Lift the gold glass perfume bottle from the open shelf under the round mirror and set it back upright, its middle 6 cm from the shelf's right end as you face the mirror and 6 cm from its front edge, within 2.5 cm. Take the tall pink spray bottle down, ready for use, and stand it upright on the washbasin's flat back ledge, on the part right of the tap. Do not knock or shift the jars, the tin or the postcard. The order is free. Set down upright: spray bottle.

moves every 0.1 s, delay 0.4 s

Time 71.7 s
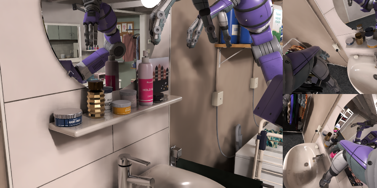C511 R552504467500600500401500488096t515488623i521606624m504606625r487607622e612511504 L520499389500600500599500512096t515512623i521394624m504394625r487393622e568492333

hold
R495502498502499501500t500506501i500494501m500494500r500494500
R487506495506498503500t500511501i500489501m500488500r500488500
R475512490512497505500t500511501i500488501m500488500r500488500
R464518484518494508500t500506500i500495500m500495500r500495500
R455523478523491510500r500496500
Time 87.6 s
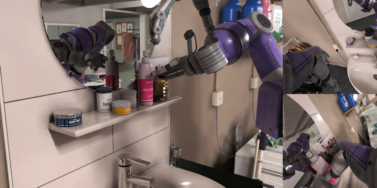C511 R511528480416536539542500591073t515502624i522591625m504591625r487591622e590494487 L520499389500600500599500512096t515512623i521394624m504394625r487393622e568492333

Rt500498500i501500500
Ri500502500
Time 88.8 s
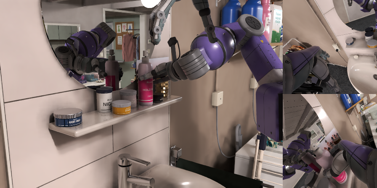C511 R503531483415536539542500591049t515514624i521578625m504580625r487581622e586495487 L520499389500600500599500512096t515512623i521394624m504394625r487393622e568492333

Ri500501500m500496500r500494500
Rm500496500
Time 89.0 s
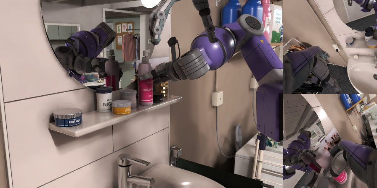C511 R503531484415536539542500591049t515512624i521575625m504578625r487578622e586495487 L520499389500600500599500512096t515512623i521394624m504394625r487393622e568492333

Rt500502500m500501500r500501500
Rt500511499i500495499m500500499r500498499
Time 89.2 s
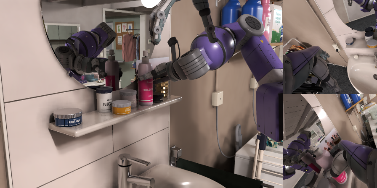C511 R503531484415536539542500591048t515512624i521574625m504575625r487574622e586495487 L520499389500600500599500512096t515512623i521394624m504394625r487393622e568492333

Rt501520497i499490498m500497499r500497499
Rt501525496i499487498m500494499
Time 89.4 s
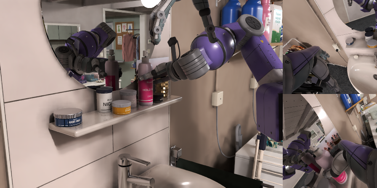C511 R503531484415536539542500591047t515512624i521575625m504574625r487572621e586495487 L520499389500600500599500512096t515512623i521394624m504394625r487393622e568492333

R500499500m500493499
R500493500t501524496i500487498m500492499
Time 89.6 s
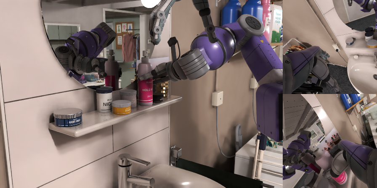C511 R503531484415536539542500591048t515511624i521575625m504573625r487572622e586495487 L520499389500600500599500512096t515512623i521394624m504394625r487393622e568492333

R500487500m500492498r501496499
R500483500i500487497
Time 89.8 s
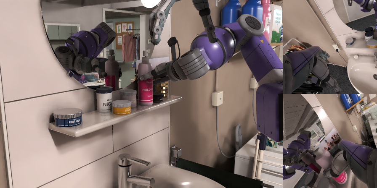C511 R503531484415536539542500591044t516514624i521573625m504574625r487572622e586495487 L520499389500600500599500512096t515512623i521394624m504394625r487393622e568492333

R501483499
R501489499
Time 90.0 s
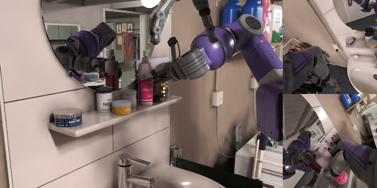C511 R503531484416537539542500591043t515515624i521573625m504573625r487572622e586495487 L520499389500600500599500512096t515512623i521394624m504394625r487393622e568492333

R500495500
hold
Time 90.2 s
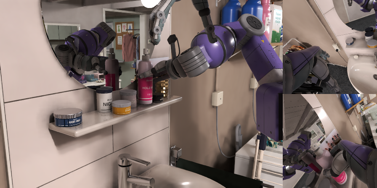C511 R503528484415536539542500591043t515515624i521573626m504573625r487572622e587494486 L520499389500600500599500512096t515512623i521394624m504394625r487393622e568492333

hold
R506494494500499500500
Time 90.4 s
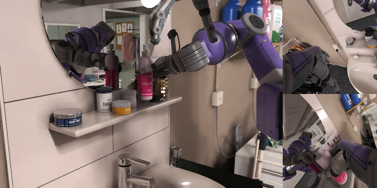C511 R503525484415536539542500591043t515515624i521572625m504573625r488571621e588494486 L520499389500600500599500512096t515512623i521394624m504394625r487393622e568492333

R513488488500498500500
R522485481500498500500
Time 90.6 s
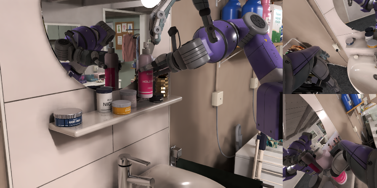C511 R503524484415536539542500591043t515515624i521572625m504573625r488571621e588494486 L520499389500600500599500512096t515512623i521394624m504394625r487393622e568492333

R528488478
R528501481500502500500
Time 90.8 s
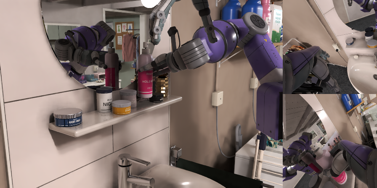C511 R503524484415536539542500591043t515515624i521572625m504573625r488571621e589493486 L520499389500600500599500512096t515512623i521394624m504394625r487393622e568492333

R525518487500507500500
R520536495500512500500
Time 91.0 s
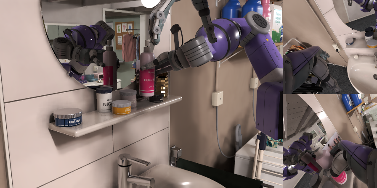C511 R507521480415536538540500592043t515515624i521572625m504573625r488571621e592492485 L520499389500600500599499512096t515512623i521394624m504394625r487393622e568492333

R516548501500516500500
R511552506500517500500
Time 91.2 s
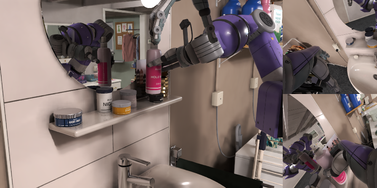C511 R513519476414536537540500592043t515515624i521572625m504573625r488571621e595490484 L520499389500600500599500512096t515512623i521394624m504394625r487393622e568492333

R509554508500517500500
R509553510500516499500e453515491
